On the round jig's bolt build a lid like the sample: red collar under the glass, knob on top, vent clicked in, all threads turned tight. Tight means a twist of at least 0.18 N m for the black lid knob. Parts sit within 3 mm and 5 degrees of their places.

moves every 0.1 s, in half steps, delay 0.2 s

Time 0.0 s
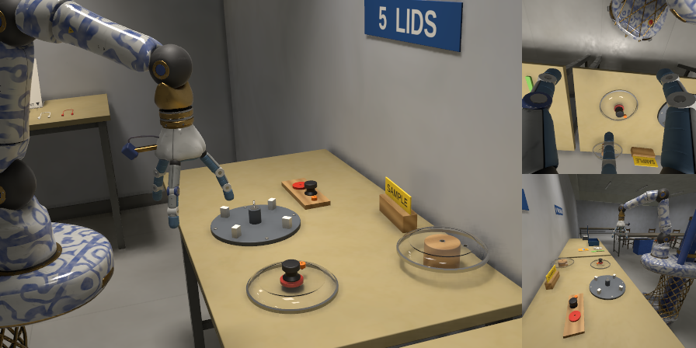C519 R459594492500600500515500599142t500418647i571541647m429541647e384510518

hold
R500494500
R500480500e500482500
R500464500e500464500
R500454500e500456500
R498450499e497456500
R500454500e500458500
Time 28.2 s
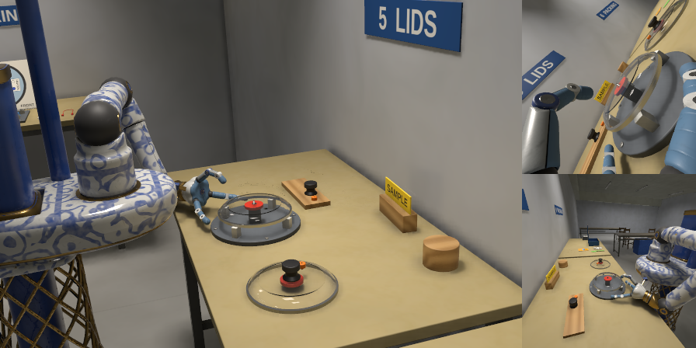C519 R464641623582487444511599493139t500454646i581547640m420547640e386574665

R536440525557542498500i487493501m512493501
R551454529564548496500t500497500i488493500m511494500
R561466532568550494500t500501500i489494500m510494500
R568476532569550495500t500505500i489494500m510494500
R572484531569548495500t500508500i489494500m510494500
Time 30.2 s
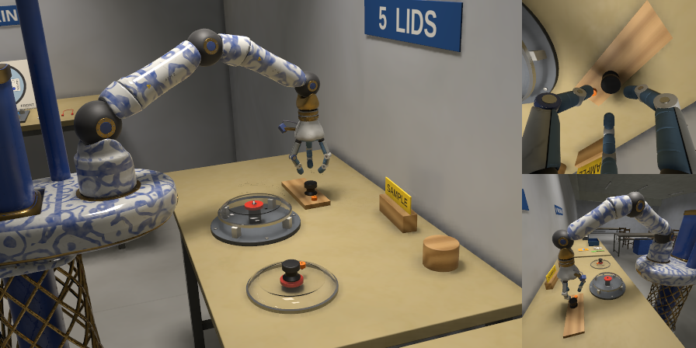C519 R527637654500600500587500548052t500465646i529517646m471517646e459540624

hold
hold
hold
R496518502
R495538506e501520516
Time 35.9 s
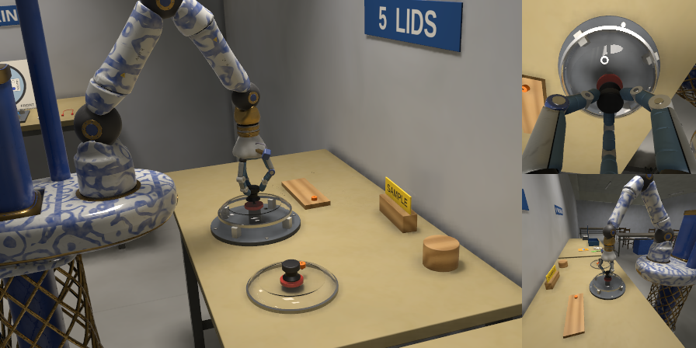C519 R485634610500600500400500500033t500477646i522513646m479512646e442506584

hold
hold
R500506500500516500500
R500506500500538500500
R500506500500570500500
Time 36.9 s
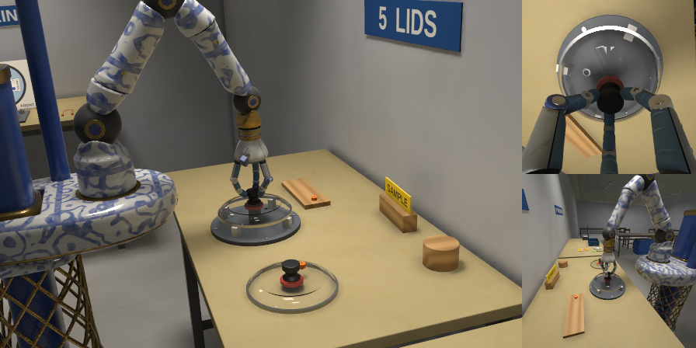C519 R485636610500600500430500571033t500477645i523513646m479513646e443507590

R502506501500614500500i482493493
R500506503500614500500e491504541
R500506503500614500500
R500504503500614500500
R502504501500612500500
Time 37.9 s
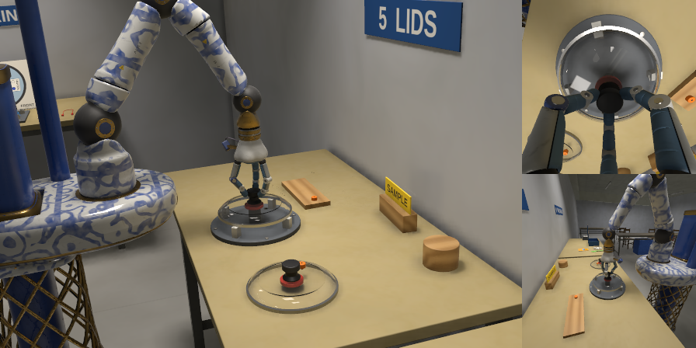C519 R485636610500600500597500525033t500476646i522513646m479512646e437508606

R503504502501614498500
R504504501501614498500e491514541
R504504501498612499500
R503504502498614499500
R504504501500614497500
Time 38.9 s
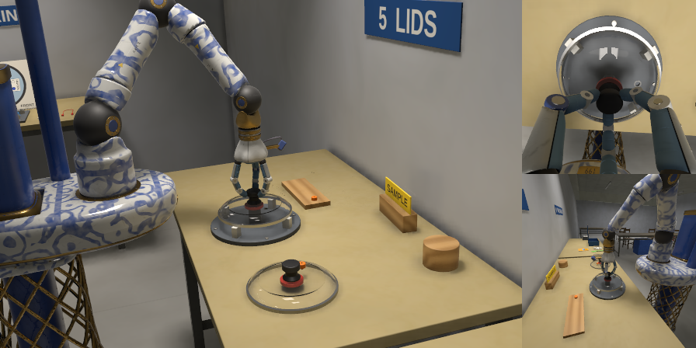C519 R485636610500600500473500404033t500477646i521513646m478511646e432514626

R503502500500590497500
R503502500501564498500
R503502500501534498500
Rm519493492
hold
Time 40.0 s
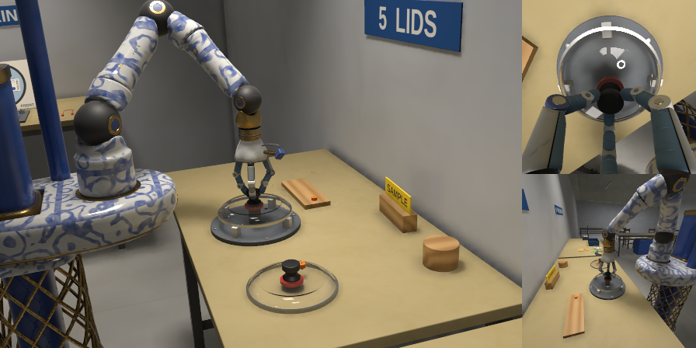C519 R485636610499600500412500453033t500477645i522514646m478513647e429520635

R503502500500482500500t500499500i501500500m499500500
R503502500500446500500t500498500i502500500m499501500
R500500500500408500500t500497500i502501500m499501500e508482473
R498500499500388500500t500496500i503502500m499502500
R500500500500384500500i501501500
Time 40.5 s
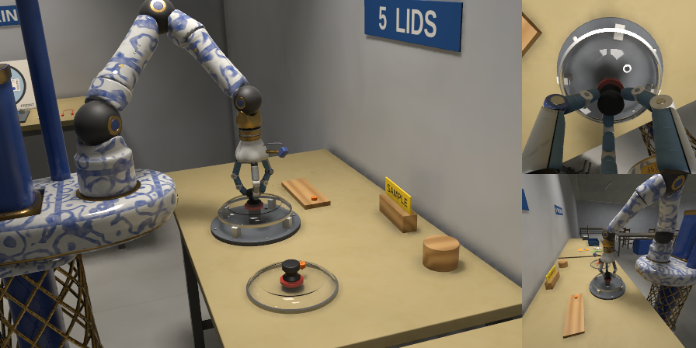C519 R485637610500600500429500430039t500475646i524515646m474514647e430519633

R500498500500386500500
R500498500500384500500
R500498500500384500500
R500498500499386502500t500499500m499500500
R500498500499386502500t500498500i501499500
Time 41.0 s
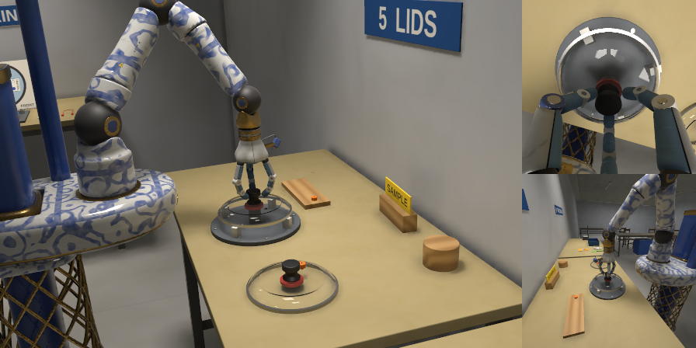C519 R485636610500600500528500404043t500472646i525516646m474515647e433513623

R500500500502386501500t500498501
R500500500502386501500e510490467
R500498500500386500500t500499501
R500498500500386500500
R500500500502384501500
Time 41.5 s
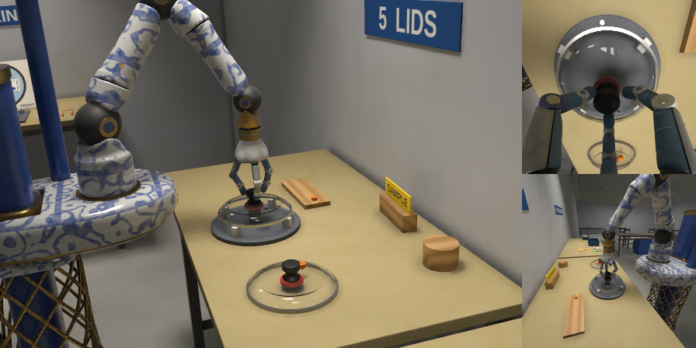C519 R485636610500600500598500479045t500470647i526515646m473515647e436509613

R498500499499386502500
R500498500499386502500
R500498500500386500500
R500498500502386501500
R500500500502386501500
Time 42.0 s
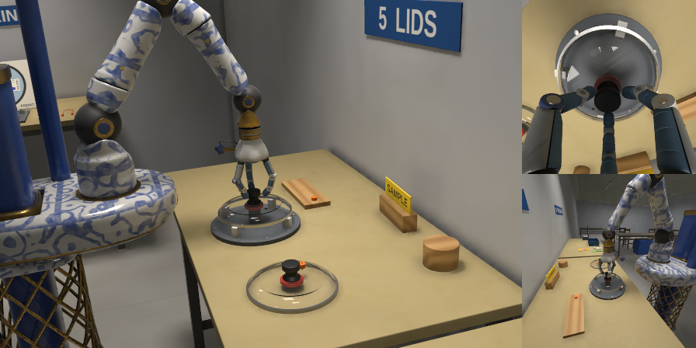C519 R485636610500600500565500576046t500469647i526515646m473515647e438507604

R500500500500386500500e508498476
R498500499500384500500
R497498500500388500500
R500498500500412500500
R500500500500438500500
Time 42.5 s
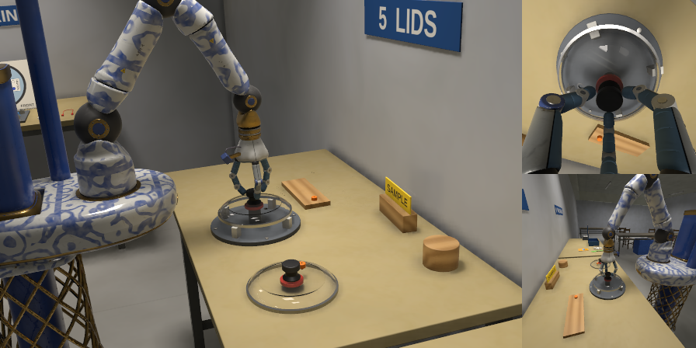C519 R485636610500600500463500593046t500469647i526515646m473515647e441506595

R500500500500468500500
hold
hold
hold
Rt500506500i496498501m505497500
hold
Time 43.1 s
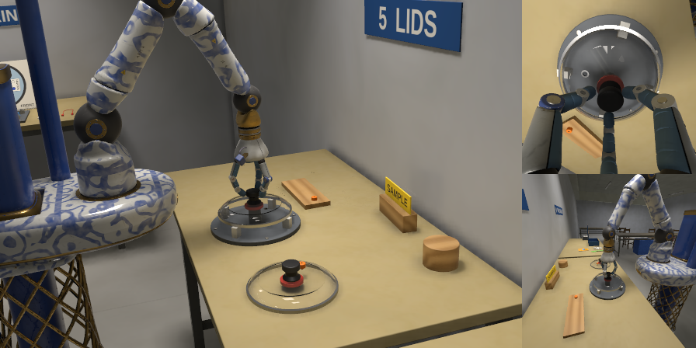C519 R485635610500600500431500572046t500469647i526515646m473515647e442506591

Rt500506500i496497500m505497500
R500500500500504500500t500506500i500500499m506497500
R500500500500518500500t500501499m505497499
R500500500500538500500t500503498i495497498m504498498
R500500500500570500500t500507497i489493496m507495496
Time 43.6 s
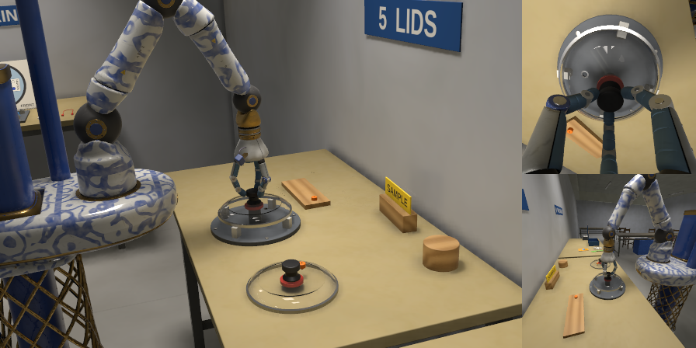C519 R485635610500600500433500574036t500476647i525515647m479512647e442506591

R500500500500596500500t500511496i485492495m511493495
R500500500500608500500t500512496i485492495m511492495
R500500500500612500500t500513495i484492494m513492494
R500500500500612500500t500514495i483491493m514491493
R502500501500612500500t500515494i482490492m515491492e489504537
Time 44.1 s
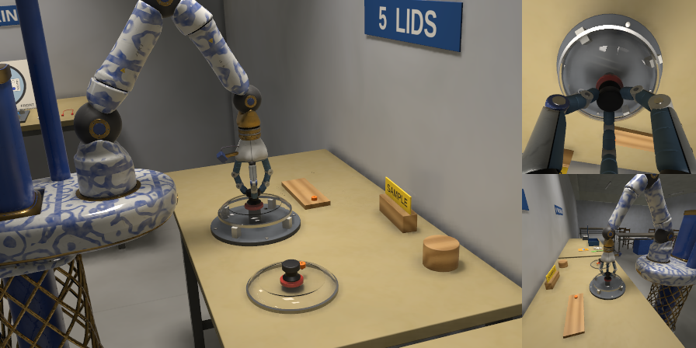C519 R485635610500600500505500600033t500476647i523513647m480511646e440506596

R500500503500612500500
R500500503500612500500
R502500501498612499500
R503500502498612499500
R503500502501612498500
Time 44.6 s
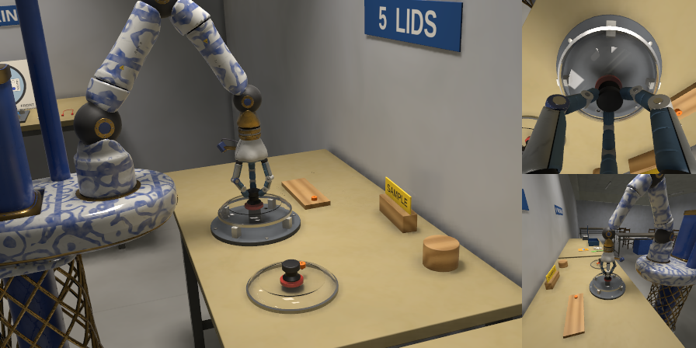C519 R485636610499600500589501545032t500476647i523513647m480511646e438507605

R503500502501612498500
R503500502500612497500
R503500502500612497500
R504500501501610498500e487514540
R504500501501612498500
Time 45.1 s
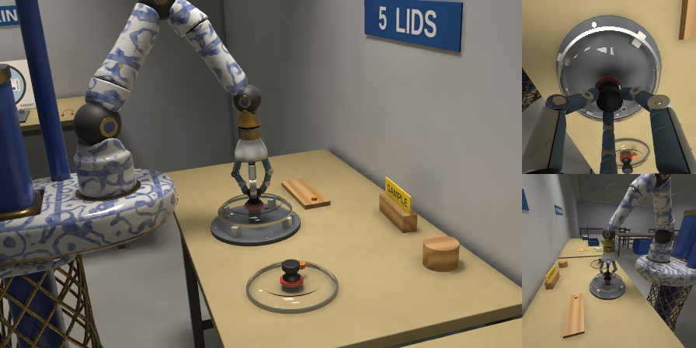C519 R485636610500600500584500446032t500476647i522513647m480510646e435509614

R504500501498612499500
R503500500498614499500i484489492
R503500500500612497500
R503500500500612497500
R503500500501614498500
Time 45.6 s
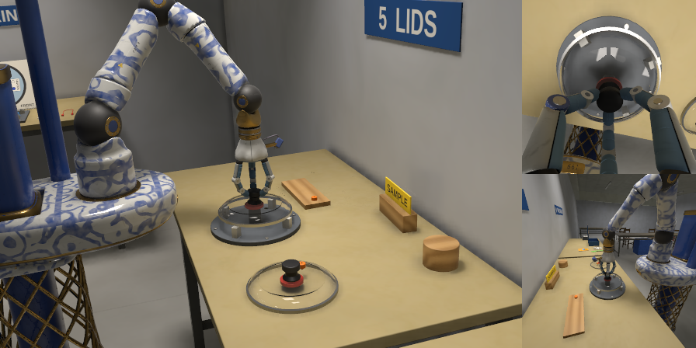C519 R485636610499600500495500400032t500476647i522513647m480511646e432513624

R503498500501612498500
R503498500498612499500
R503500500498608499500e489532544
R503498500501588498500
R501498498501564498500
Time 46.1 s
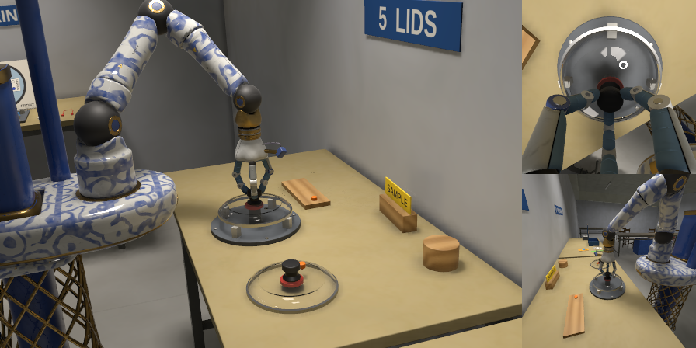C519 R485636610500600500407500463032t500477647i523514647m480511646e428521637

R501498498500534500500
hold
hold
Rt500510496i487491494m511492495
Rt500504499i495497499m504497499
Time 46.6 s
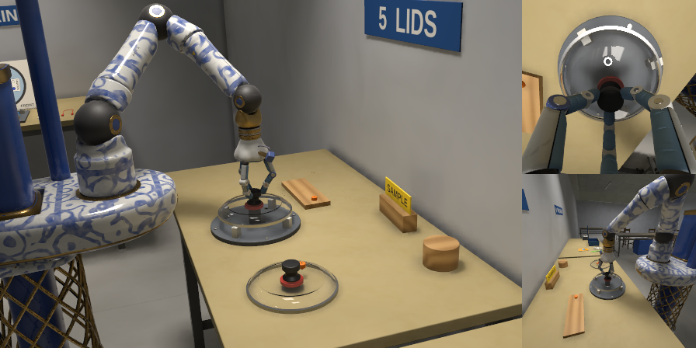C519 R485636610500600500400500492032t500477647i523514647m481512646e428524639

R501498498500494500500t500499500i501500500m499500500
R501500498500482500500t500499500i501500500m499501500
R501500498500444500500t500498499i501500499m499501499
R501500498500406500500t500497499i502500499m499501499
R501500498500390500500t500494500i504502500m497502499e508474466
R498500499500388500500m497502500
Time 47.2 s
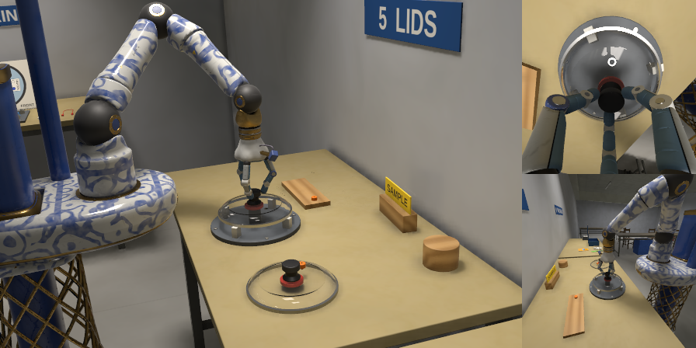C519 R485636610500600500404500473038t500475647i525515647m477513647e428522637

R498500499500386500500i501500500m498502500
R500500500500388500500
R500500500500388500500
R500498500500386500500i499500500
R498498499500388500500e511484466
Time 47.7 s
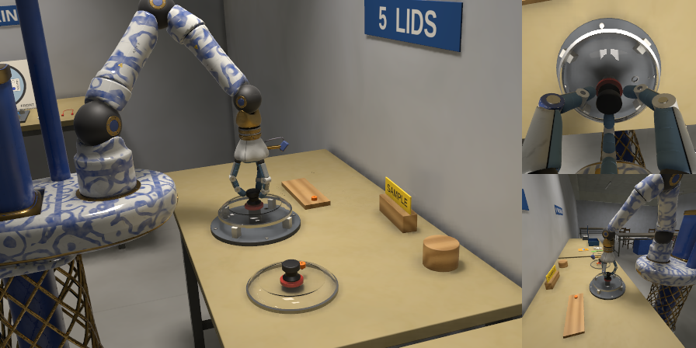C519 R485636610500600500475500403046t500470647i528516647m473516646e431515627

R500500500499388502500
R500500500500386503500
R500500500502386501500
R498500499502388501500
R500500500500388500500
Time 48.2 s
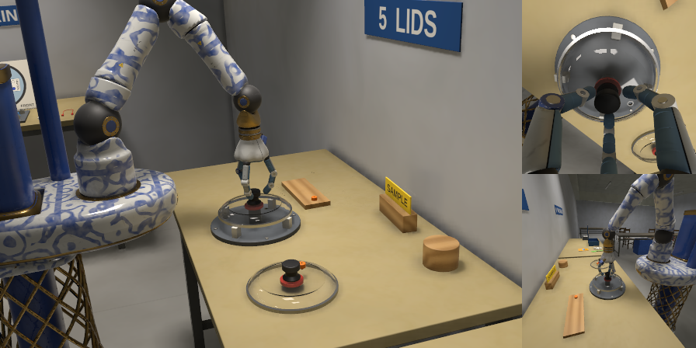C519 R485636610500600500573500431046t500469647i527516647m473516646e434510617

R500500500500386500500
R500500500500388500500
R500498500500388500500
R500500500500388500500e508496473
R500500500499388502500
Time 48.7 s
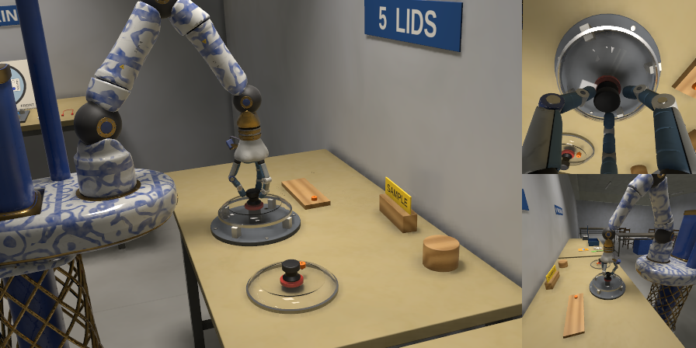C519 R485636610500600500596500530046t500469647i527516647m473516646e437507607

R500500500499386502500
R500500500502386501500
R498500499502388501500
R498498499500388500500
R500500500500392500500
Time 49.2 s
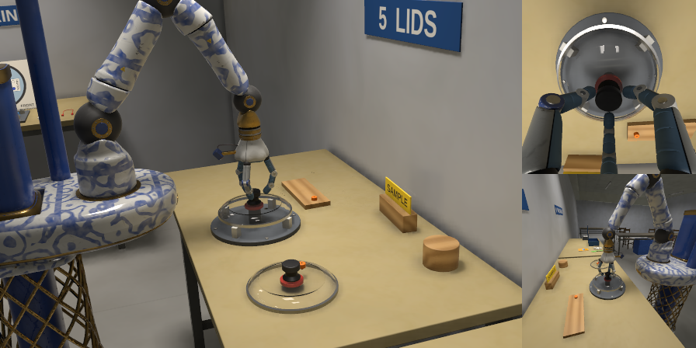C519 R485636610500600500521500598046t500469647i527516647m473516646e440507599

R500500500500412500500
R500500500500438500500
R499500502500468500500
R500500500
hold
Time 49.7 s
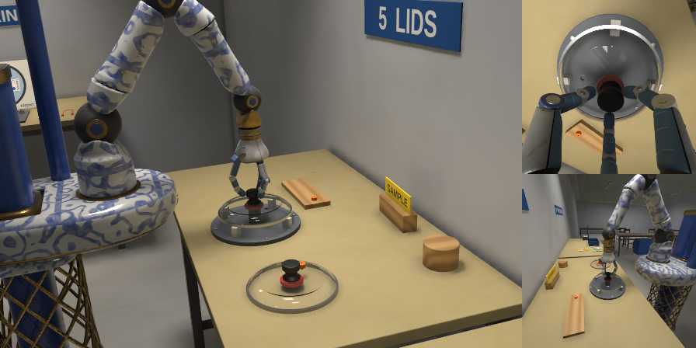C519 R485636610500600500438500579046t500469647i527516647m473516646e442506592

R500498500500500500500
Rt500503500i497498500m502499500
R500500500t500505500i495497500m504497500
Rt500505500
R500500500500502500500t500505500i500500499m504498500
R500500500500506500500t500505500i500500499m504498500
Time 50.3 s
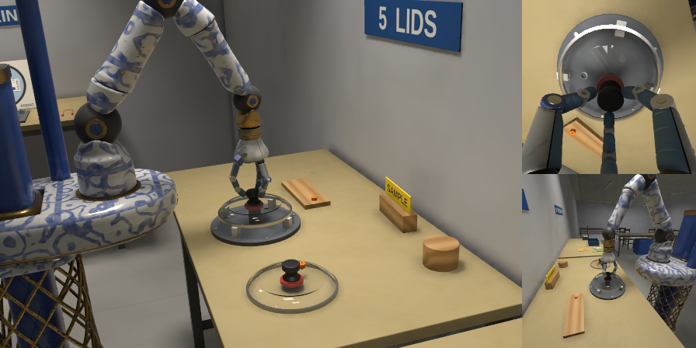C519 R485636610500600500435500576042t500472647i525515647m474515646e442506591

R500500500500518500500t500499500m504498500e497500510
R500500500500536500500t500499500m504498500
R500500500500568500500i500500501m504497500
R500500500500598500500t500507498i495497498m504497498
R498500499500610500500t500513496i488493496m510493495
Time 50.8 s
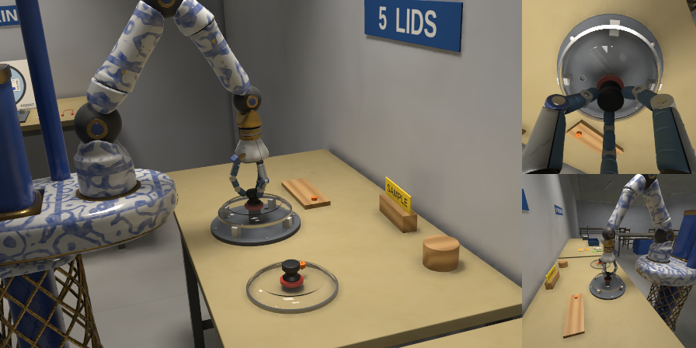C519 R485636610500600500446500584037t500474647i526515646m480512647e442506593

R498500499500612500500t500516494i483491493m514491492
R499500502500612500500
R500498503500612500500i485491493m514491492
R500498503500612500500e488504536
R500500503500612500500m513491493
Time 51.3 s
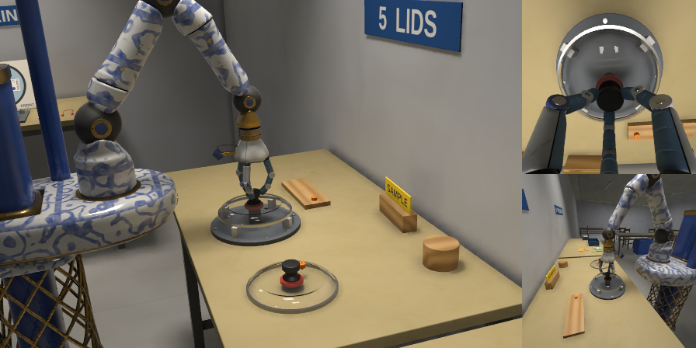C519 R485636610500600500541500591033t500476647i523514646m481511646e439507600

R500498503501612498500
R503498502501612498500
R503500502500612500500i486490494
R503500502498612499500
R503500502500612497500
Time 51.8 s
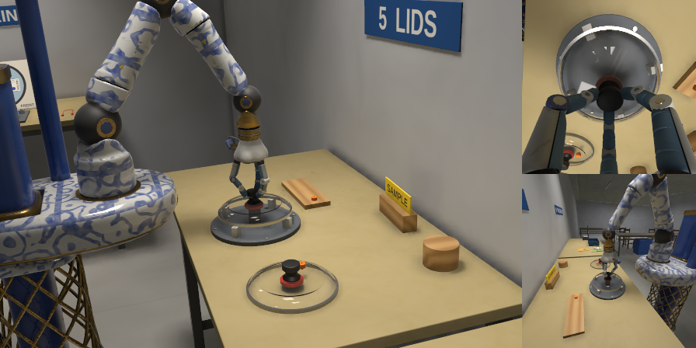C519 R485636610500600500599500510033t500476647i523514646m481511646e437508609

R503500502500612497500e487512540
R504500501501612498500
R504500501501612498500
R504500501500612497500i487489493
R504500501500612497500
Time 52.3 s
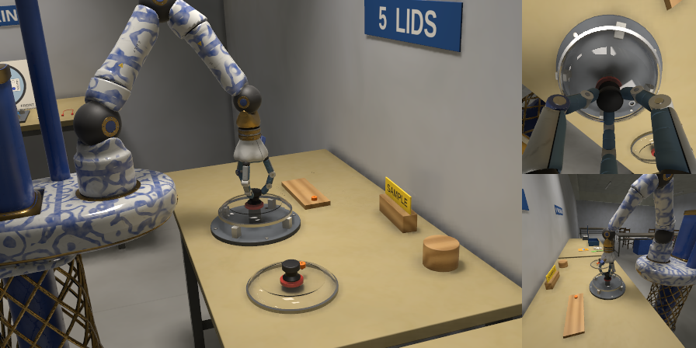C519 R485636610499600500558501419033t500476647i523514647m481511646e434511619

R504498501500612497500e485522542
R506498499498612499500
R504500501498612499500
R506500499500612497500
R504498498500612497500
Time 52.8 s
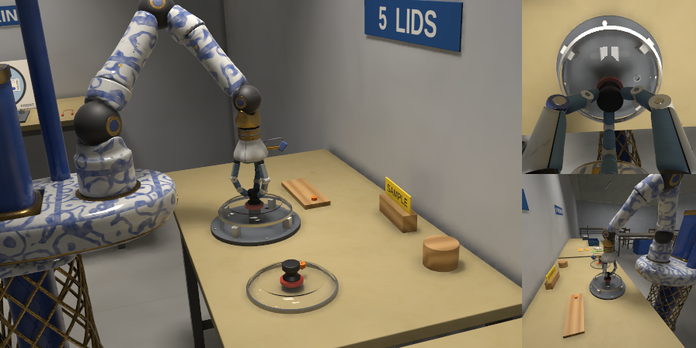C519 R485636610499600500459500409033t500476647i523514647m481511646e430516629

R504498498501608498500
R504498498501586498500t500514494i487488493m512489493e492526530
R504498498500562500500
R503498500498534499500
hold
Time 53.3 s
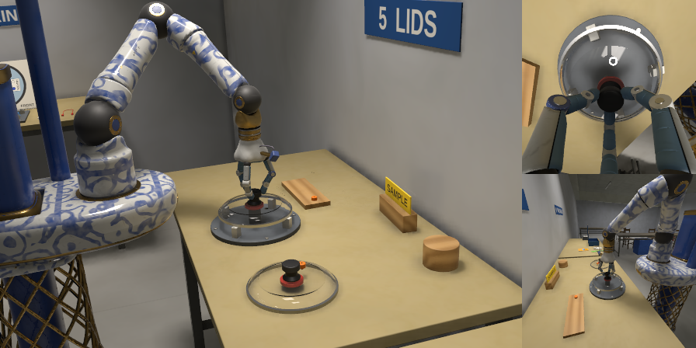C519 R485636610500600501401500483033t500477647i524514646m482512646e428523638

hold
Rt500511495i490491495m509492495
R501498498500498500500t500504499i496497499m503497499
R501498498500492500500t500499500i501500500m499500500
R501498498500480500500t500499500i501500500m499500500
R501500498500442500500t500498500i502500500m499501500
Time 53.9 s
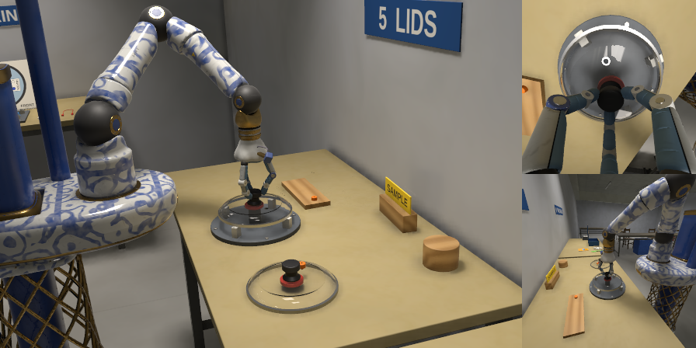C519 R485636610500600500400500498033t500476647i525514647m481512646e427525640

R500500497500404500500t500497500i502501500m499501500
R500500497500386500500t500494500i504502500m496503500
R500500497500384500500i503502500m496503500
R501500498500382500500i501501499m496503499e511476463
R500500500500384500500i498499499
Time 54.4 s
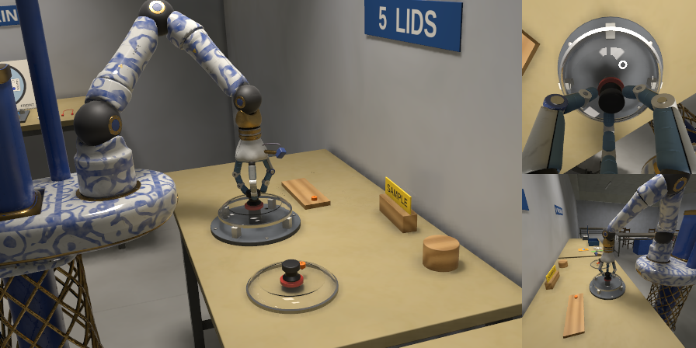C519 R485636610500600500420500440043t500472647i528516647m476514647e429519634

R499498502500382500500i498499500m499500500
R500498500500382500500m501499500
R500500500500384500500
R500500500499384502500
R498500499499384502500
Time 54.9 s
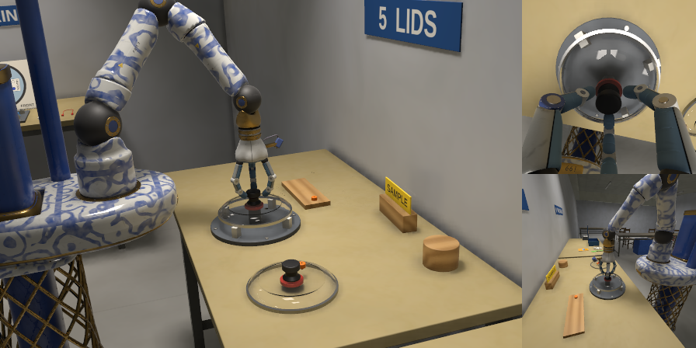C519 R485636610500600500517500402047t500469647i528516646m472516646e432513623

R500500500502384501500
R500500500502382501500e513488467
R500498500500384500500
R498500499500384500500
R498500499500382500500
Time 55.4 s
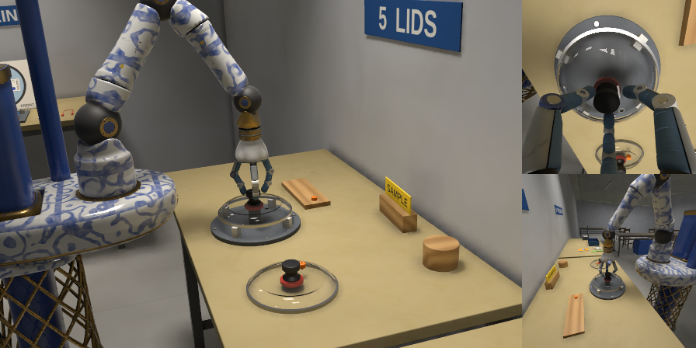C519 R485636610500600500598500481046t500469647i527516647m473515646e436508611

R500500500499384502500
R500500500499384502500
R500500500502384501500
R500500500502382501500
R500500500500384500500
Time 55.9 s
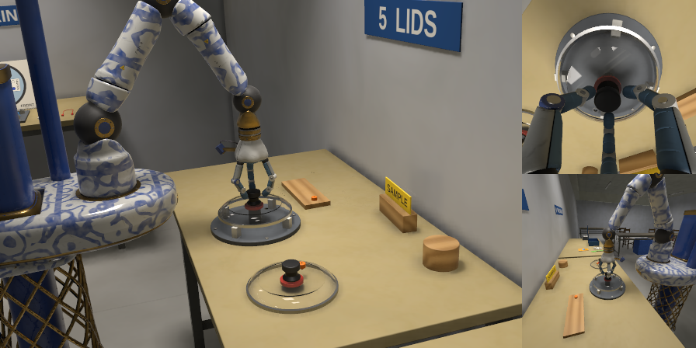C519 R485636610500600500562500579046t500469647i527516647m473515646e439507602

R500500500500384500500e507500475
R500498500500384500500
R500498500500388500500
R498500499500412500500
R498500499502438501500
